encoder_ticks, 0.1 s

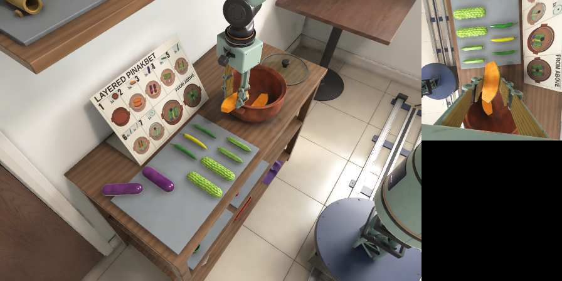R joints -11 38 111 1 30 -67, 731 141 946, 0 1 -100, 97 -23 0, 47. Torso joints 156. Camera 358 786 1703, 35 -47 -81, -81 -59 -1
1922,2482,3315,2064,2393,1288,47,156

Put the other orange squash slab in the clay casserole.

1969,2485,3309,2049,2400,1157,35,156
